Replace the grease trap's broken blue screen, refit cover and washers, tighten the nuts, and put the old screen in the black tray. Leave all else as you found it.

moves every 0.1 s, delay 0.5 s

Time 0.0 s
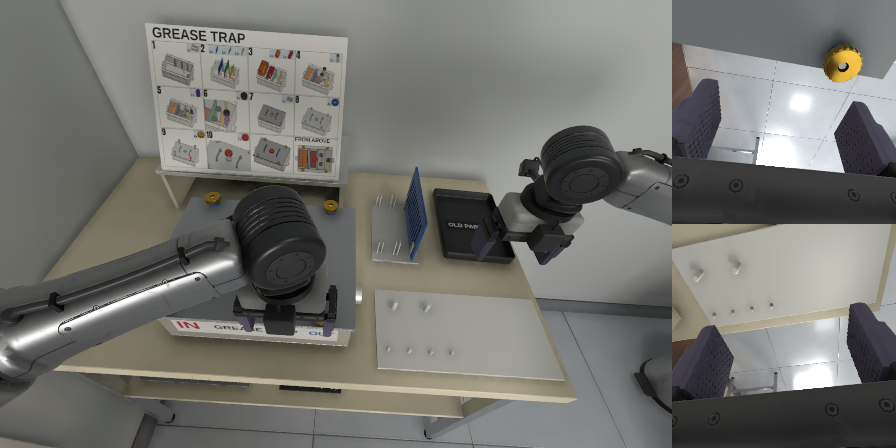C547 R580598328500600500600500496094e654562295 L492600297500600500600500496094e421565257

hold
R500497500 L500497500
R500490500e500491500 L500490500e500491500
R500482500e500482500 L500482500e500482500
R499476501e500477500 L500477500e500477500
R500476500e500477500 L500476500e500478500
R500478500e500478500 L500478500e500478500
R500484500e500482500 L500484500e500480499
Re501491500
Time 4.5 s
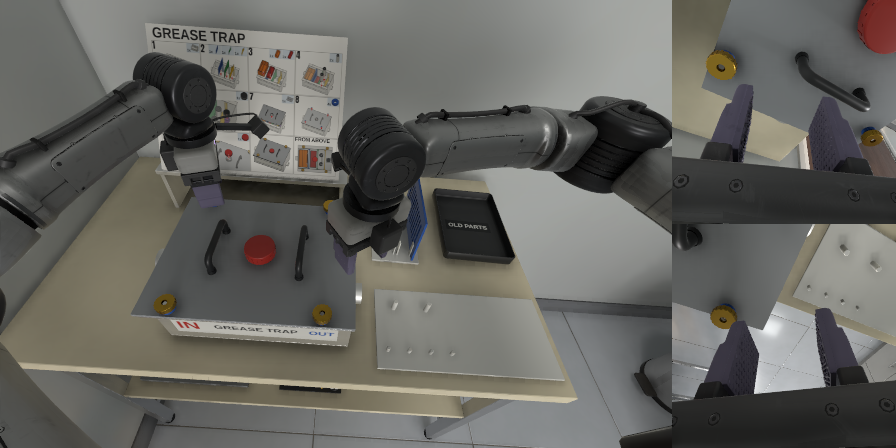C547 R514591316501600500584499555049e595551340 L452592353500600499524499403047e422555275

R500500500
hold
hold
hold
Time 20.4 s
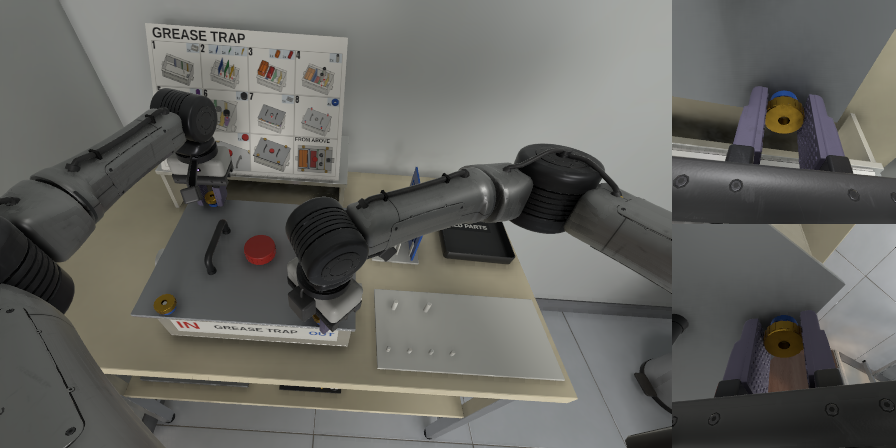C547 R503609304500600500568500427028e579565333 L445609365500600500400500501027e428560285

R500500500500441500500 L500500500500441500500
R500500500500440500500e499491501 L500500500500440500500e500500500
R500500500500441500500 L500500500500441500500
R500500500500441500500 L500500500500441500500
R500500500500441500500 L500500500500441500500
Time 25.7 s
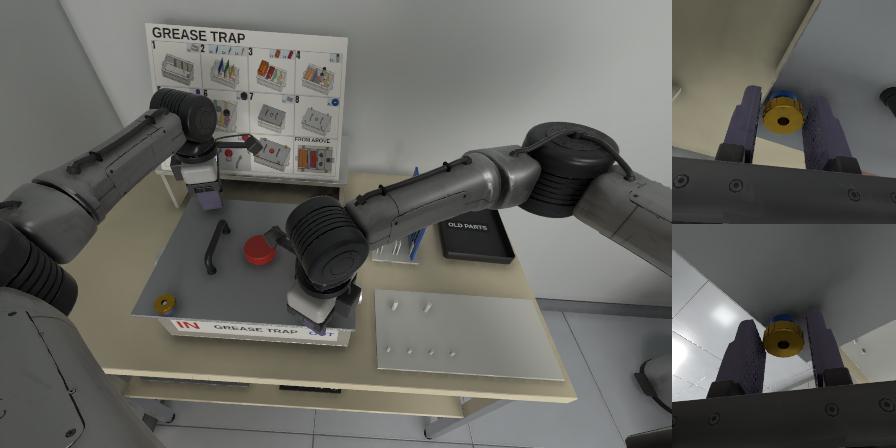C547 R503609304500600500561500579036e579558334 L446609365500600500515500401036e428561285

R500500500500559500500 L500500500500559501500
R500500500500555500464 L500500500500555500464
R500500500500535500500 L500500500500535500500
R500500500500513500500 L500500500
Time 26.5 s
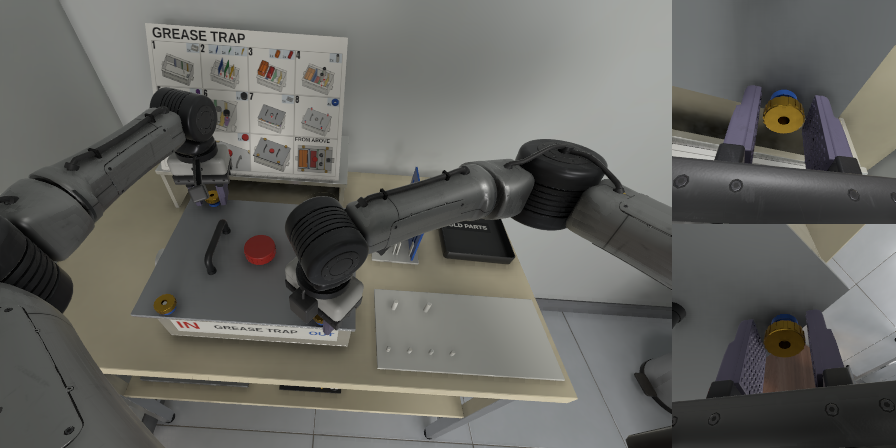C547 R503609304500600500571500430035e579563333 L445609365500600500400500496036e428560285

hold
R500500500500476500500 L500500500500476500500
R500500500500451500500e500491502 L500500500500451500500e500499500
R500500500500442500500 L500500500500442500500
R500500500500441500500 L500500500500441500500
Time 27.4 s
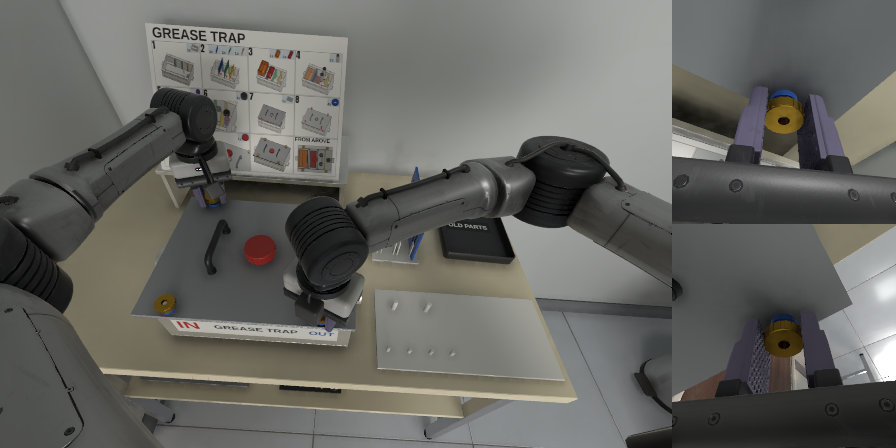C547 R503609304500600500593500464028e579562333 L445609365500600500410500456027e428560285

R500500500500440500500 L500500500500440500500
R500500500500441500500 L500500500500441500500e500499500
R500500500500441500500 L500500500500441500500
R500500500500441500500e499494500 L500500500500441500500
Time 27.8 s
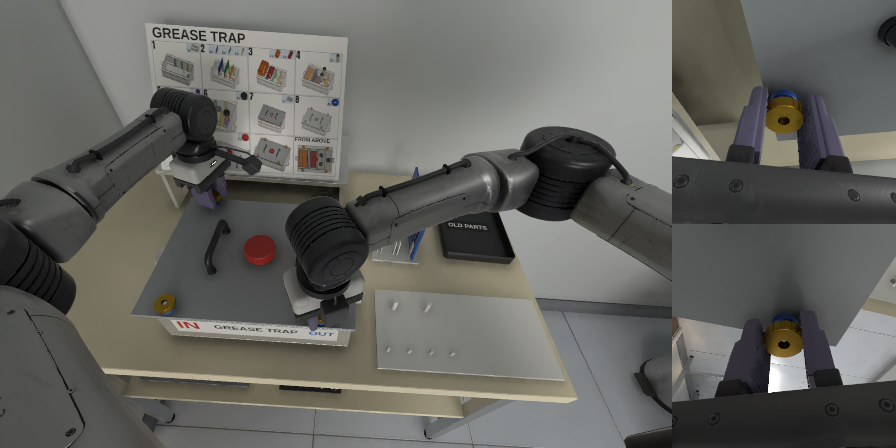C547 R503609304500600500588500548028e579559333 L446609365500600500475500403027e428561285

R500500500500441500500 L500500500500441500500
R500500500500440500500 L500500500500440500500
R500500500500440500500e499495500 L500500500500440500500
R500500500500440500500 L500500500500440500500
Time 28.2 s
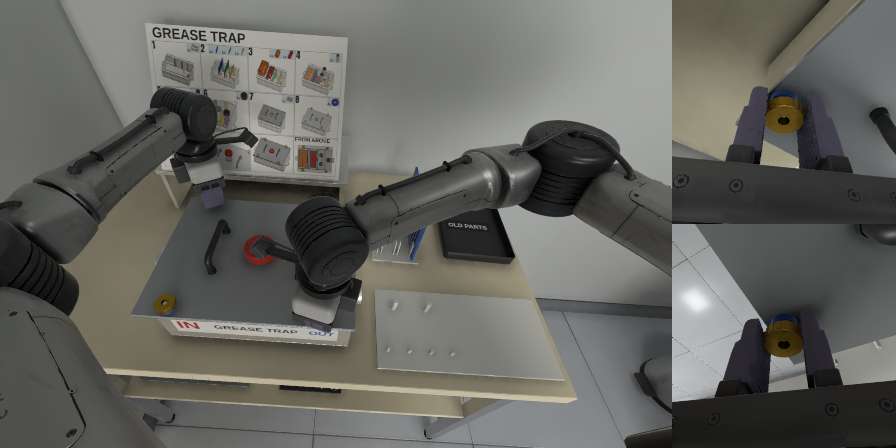C547 R503609304500600500519500598028e579557334 L445609365500600500558500419027e429561285

R500500500500441500500 L500500500500441500500e500501500
R500500500500441500500 L500500500500441500500
R500500500500441500500e499494500 L500500500500441500500
R500500500500441500500 L500500500500441500500
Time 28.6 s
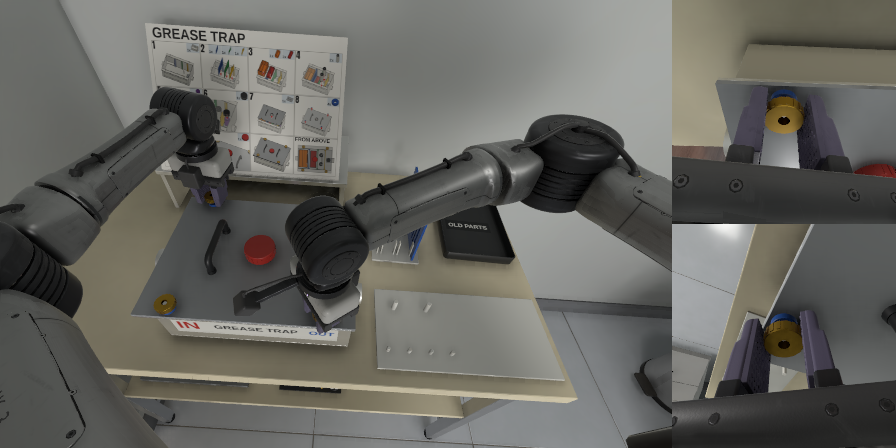C547 R503609304500600500437500577028e579555334 L445609365500600500600500493027e429562285

R500500500500441500500 L500500500500441500500
R500500500500441500500 L500500500500441500500e500501499
R500500500500441500500 L500500500500441500500
R500500500500441500500 L500500500500441500500
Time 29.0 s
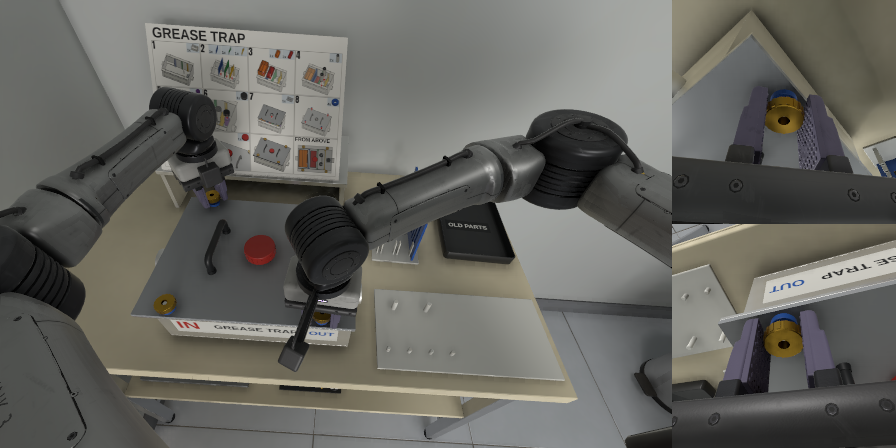C547 R503609304500600500400500501028e579554334 L445609365500600500569500572027e429564285

R500500500500441500500e500497500 L500500500500441500500
R500500500500444500510 L500500500500445500510
R500500500500465500508 L500500500500465500509
R500500500500487500500 L500500500500487500500
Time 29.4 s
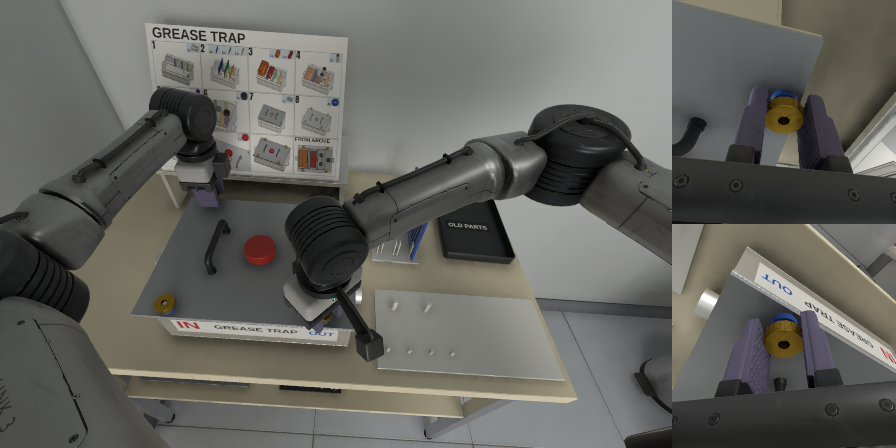C547 R503609304500600500435500424028e578552334 L445609365500600500489500599027e429565284

hold
hold
hold
R500500500500504500500 L500500500500504500500
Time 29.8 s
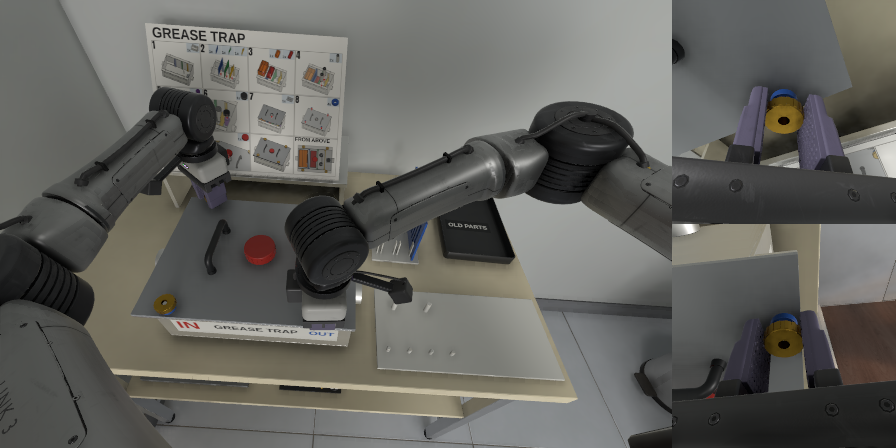C547 R503609304500600500511500401028e578551334 L445609365500600500420500561027e430566284

R500500500500522500500 L500500500500522500500
R500500500500542500500e500500500 L500500500500542500500
R500500500500552500500 L500500500500551500500
R500500501500554500500 L500500500500553500500e498494500
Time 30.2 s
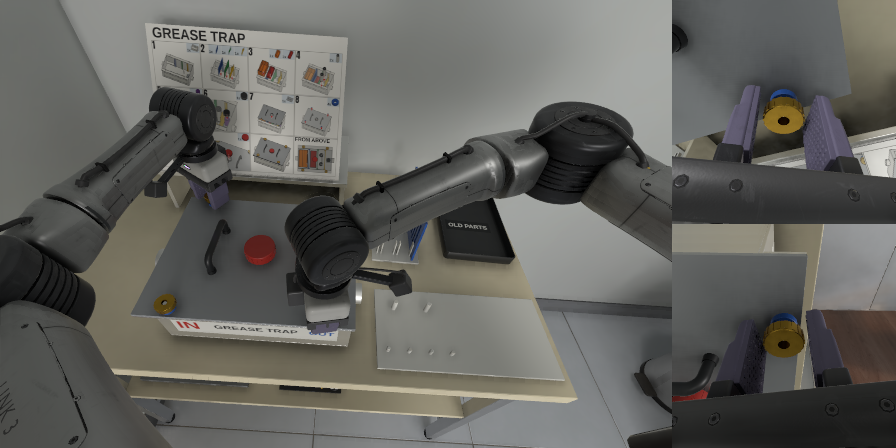C547 R503609304500600500516500401036e578551334 L445609365500600500418500557036e430567284

R500500500500554500500e500502500 L500500500500554500500
R500500500500554500500 L500499500500554500500
R500500500500553500500 L500500500500553500500
R500500500500553500500e500501500 L500501500500553500500
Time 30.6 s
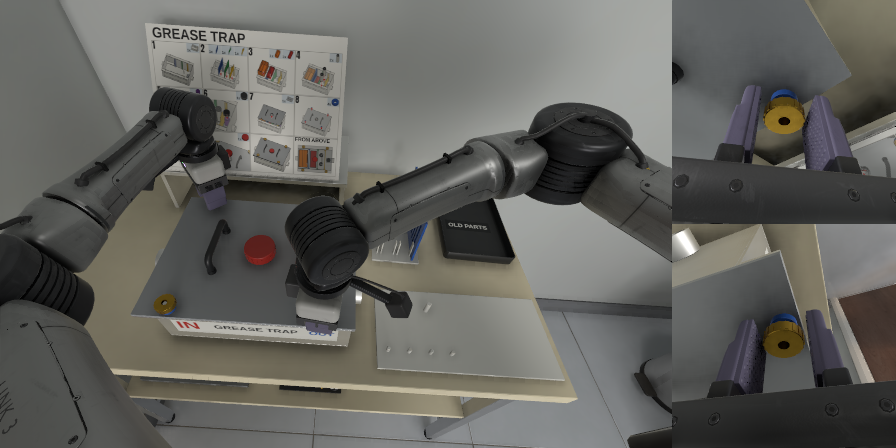C547 R503609304500600500475500403036e578552334 L445609365500600500447500585036e430567284

R500500500500553500500 L500500500500554500500
R500500500500553500500 L500499500500554500500
R500500500500554500500 L500500500500553500500e499495500
R500500500500554500500 L500500500500553500500
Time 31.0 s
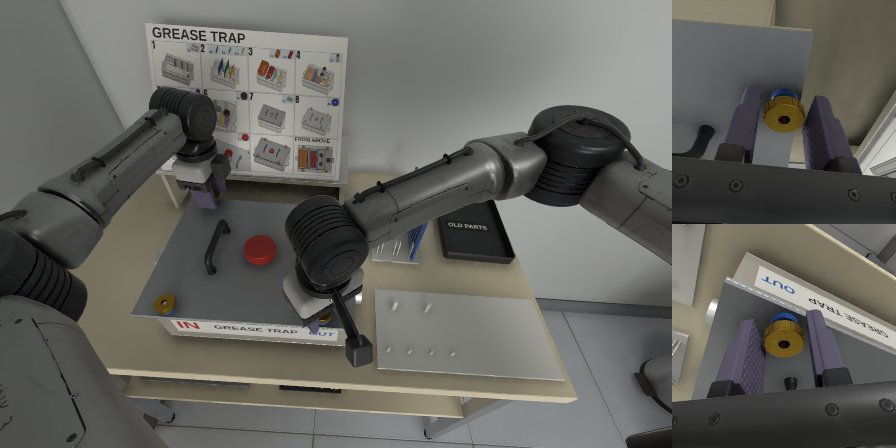C547 R503609304500600500413500451036e578553334 L445609365500600500524500597036e429564284

R500500500500554500500e500500500 L500500500500554500500
R500500500500553500500 L500500500500553500500
R500500500500553500500 L500500500500553500500
R500500500500553500500 L500500500500553501500
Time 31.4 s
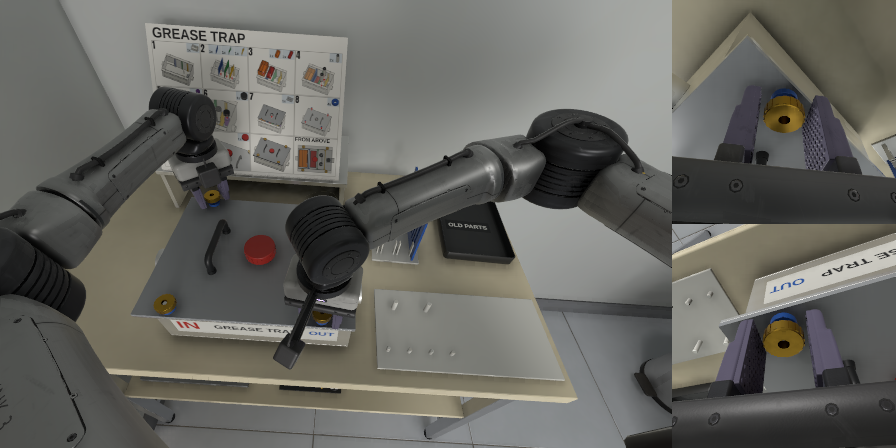C547 R503609304500600500404500527036e579554334 L445609365500600500586500551036e429564284

R500500500500553500500 L500500500500554501500e499495499
R500500500500550500464 L500500500500550500464
R500500500500532500500 L499500500500531500500
L500500500500511500500
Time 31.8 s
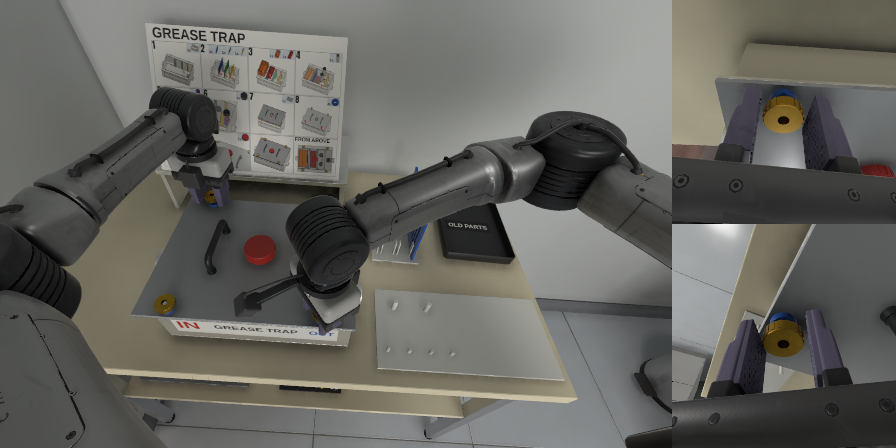C547 R503609304500600500452500588036e579554334 L446609365500600500597500475036e429562284

hold
hold
hold
R500500500500496500500 L500500500500496500500
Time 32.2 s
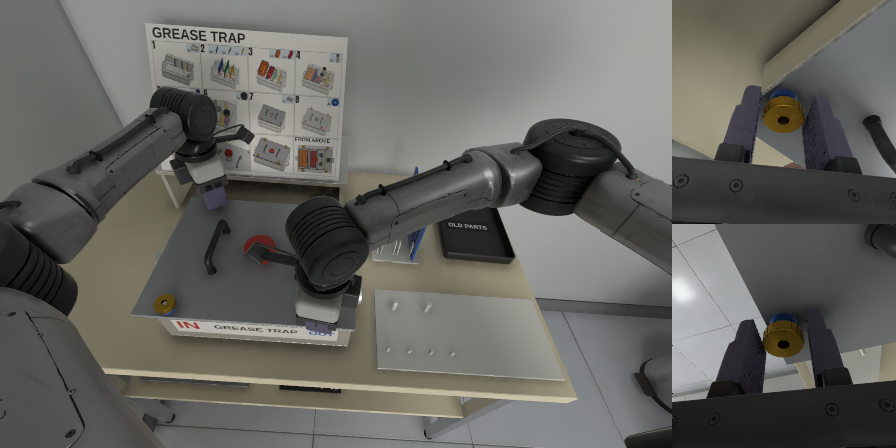C547 R503609304500600501524499597036e579557334 L445609365500600500555500416035e428561285

R500500500500478500500e499495500 L500500500500478500500
R500500500500458500500 L500500500500459500500
R500500500500449500500 L500500500500449500500
R500500500500447500500 L500500500500446500500
R500499500500447500500 L500499500500446500500e500500500
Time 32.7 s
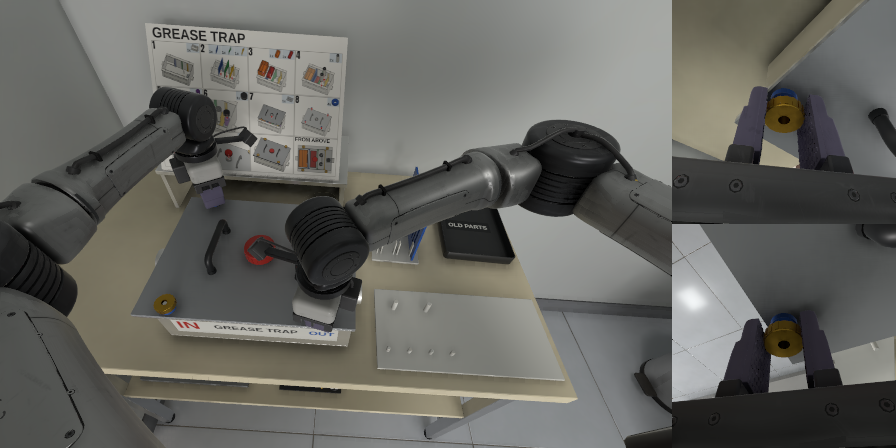C547 R503609304500600501527500596028e579557334 L445609365500600500551500414028e428561285

R500499500500446500500e499494500 L500499500500446500500
R500499500500446500500 L500499500500447500500
R500499500500446500500 L500499500500446500500
R500499500500447500500 L500499500500447500500
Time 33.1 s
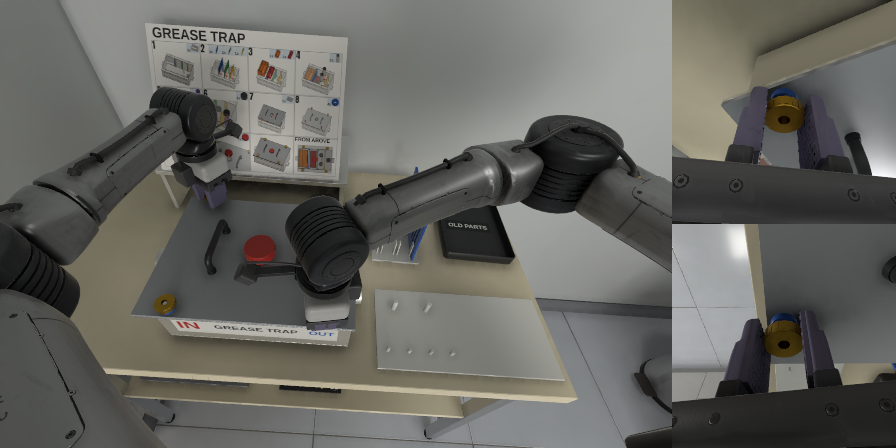C547 R503609304500600500477500597028e579556334 L445609365500600500587500450028e429562285

R500499500500447500500e499495500 L500499500501447500500e500502500
R500499500500446500500 L500499500501446500500
R500499500500446500500 L500499500500446500500
R500499500500447500500 L500499500500447500500e500500500
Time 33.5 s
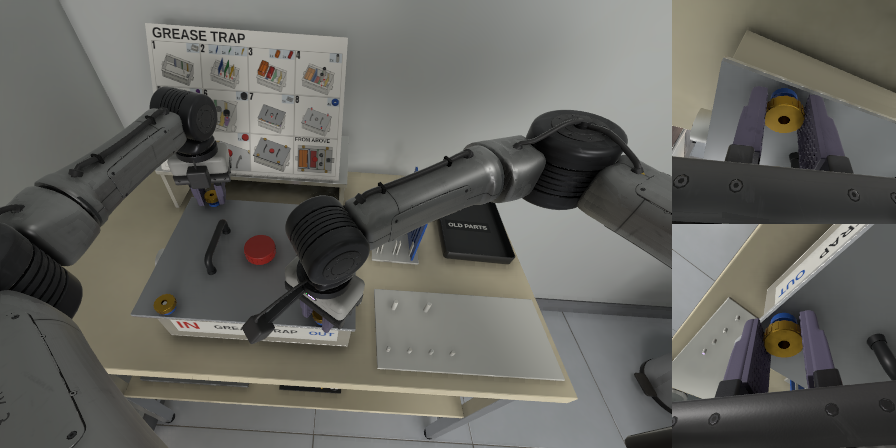C547 R503609304500600500414500551028e579554334 L445609365500600500596500527028e429563285

R500498500500447500500 L500498500500447500500
R500498500500446500500e500495500 L500498500500446500500
R500498500501446500500 L500499500501446500500
R500500501501446500500 L500501500501446500500
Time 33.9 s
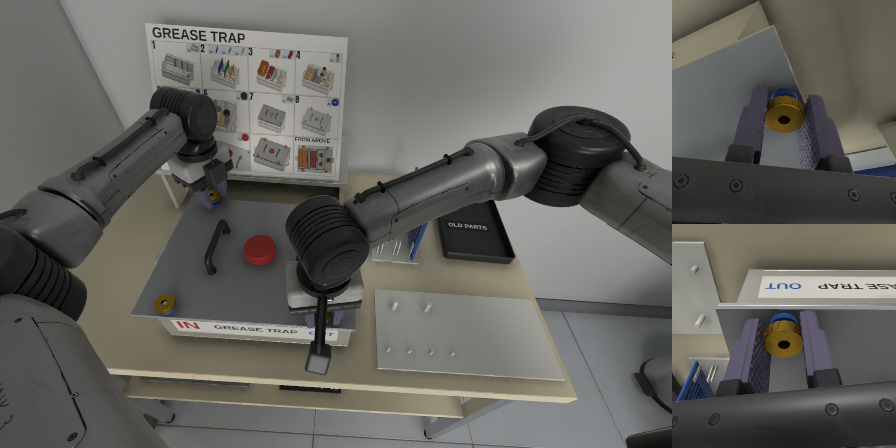C547 R503609304500600500403500475028e579553334 L446609365500600500548500588028e429564285

R500501500500450500500 L500501500500450500500
R500500500499469500500 L500500500500469500500
R500500500500488500500 L500499500500488500500
hold
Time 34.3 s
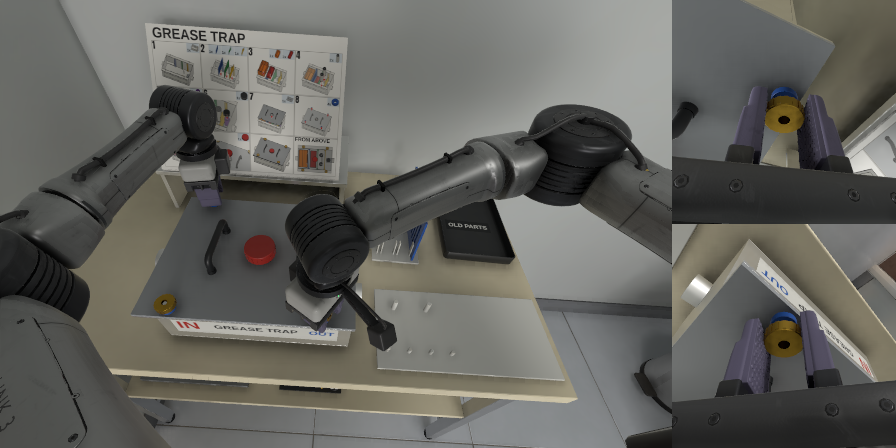C547 R503608304500600500450500414028e578552334 L445608365500600500472500596028e429565285

R500499500500500500500
R500498500 L500498500500501500500
R500492500 L500491500500502500500
R502486501500502500500 L497484499500506500500
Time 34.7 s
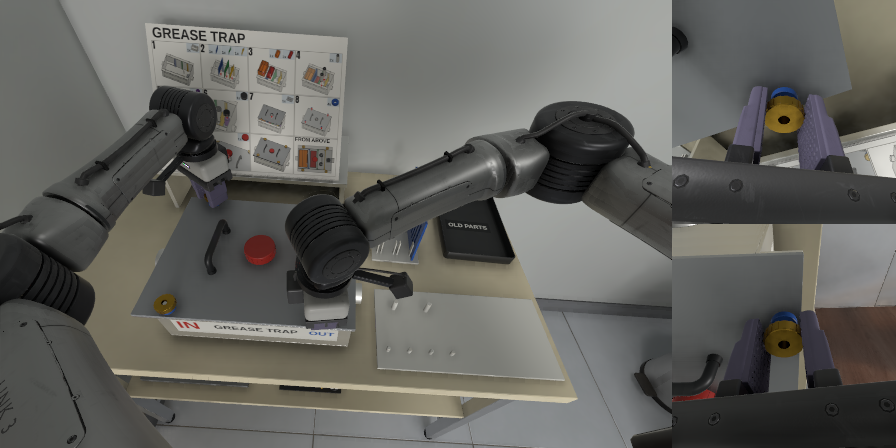C547 R503608304500600500514500401028e578551334 L446608365500600500419500558028e430566284

R511484504500507500500 L485483494500518500500
R523485507500513500500 L473488488500531500500
R538491510500520500500 L464493484500542500500
R549498513500525500500 L461498482500550500500
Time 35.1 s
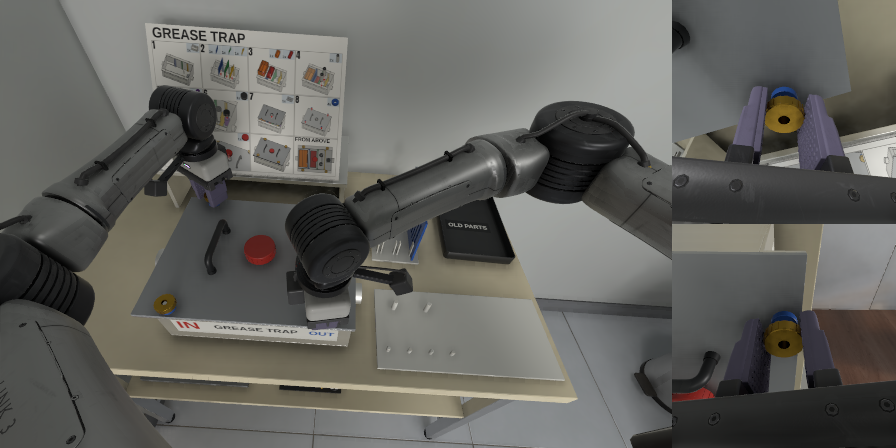C547 R503608304500600500515500401028e578551334 L446608365500600500417500557028e430566284

R555500516499530500500 L461500483499553500500e488492481
R555500516499534499500e555496513 L462500483499554500500e489490482
R555500516500536499500 L463499484500555500500
R554502515500537499500 L464501484500555500500
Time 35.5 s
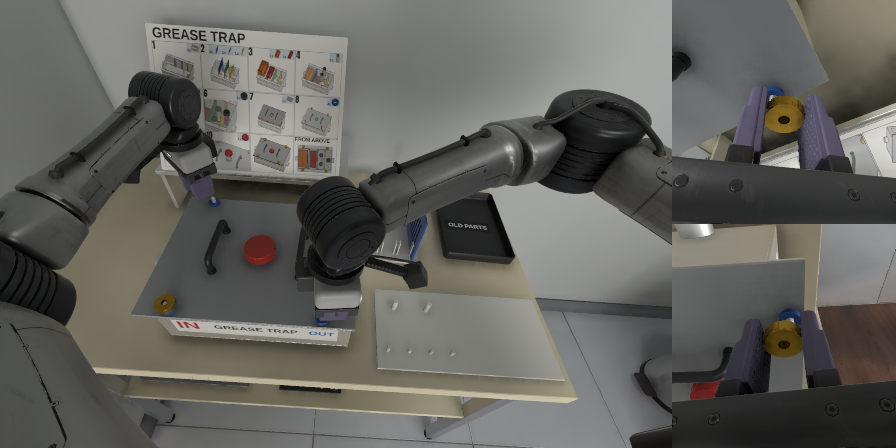C547 R508602305500600500505500400028e583548336 L439602362500600500435500576028e427563281

R550511514499537499500 L468509486500554500500
R544523512500538499500 L472519488500554501500
R529538508500537500500 L479532491500555501500
R514550504500535500500 L488542494500553500500
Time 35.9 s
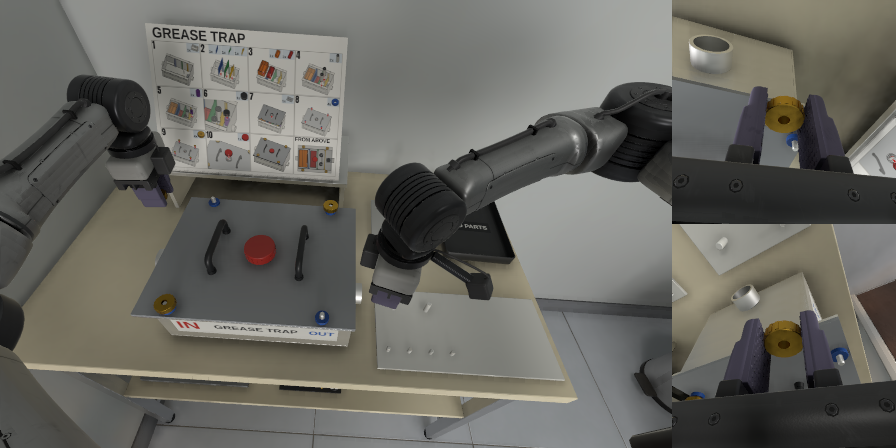C547 R530601311499600500463500407028e606547342 L423601355500600500505500600028e421560274

R505556501500533500500 L494549497500546500500e504515500
R501556500500530500500 L498553500500537500500e507517504
R500553500500525500500 L500557500500522500500e509521508
R500548500500519500500 L501558501e511522509
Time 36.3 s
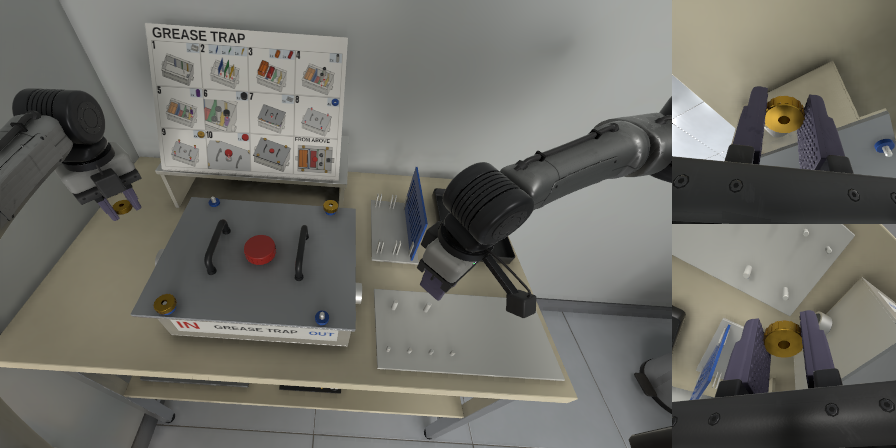C547 R552606316500600500420500441028e628550342 L409605350500600500575500566028e419560268

R500537500500511500500 L500548500
R500527500 L500534500
R499518501 L500522500
R499512501 L500514501
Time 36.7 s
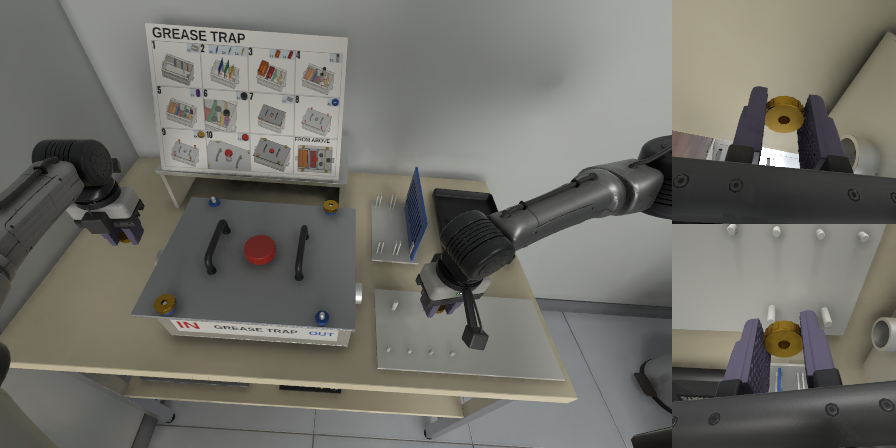C547 R555629317500600500401500485028e632565340 L405625348500600500600500504028e420567269

R500506500 L500507501
hold
R500500500
hold
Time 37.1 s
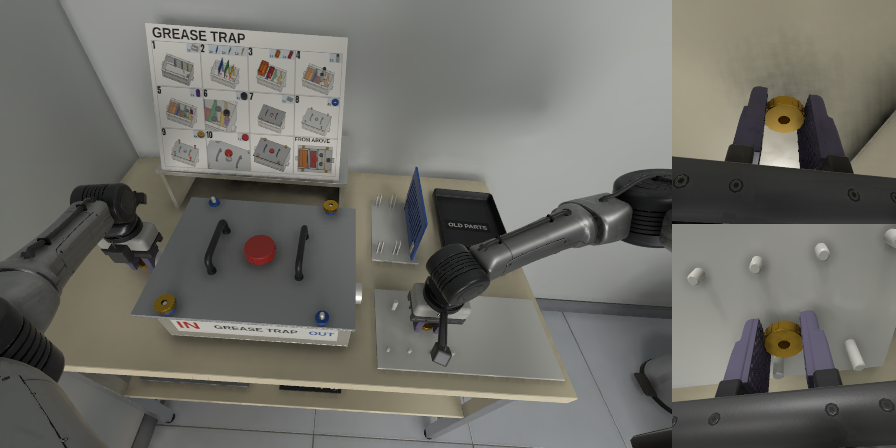C547 R555646317500600500400500504028e631577337 L405646348500600500600500497028e425575273

R500500500500500500517 L500500499500501500516
hold
hold
hold
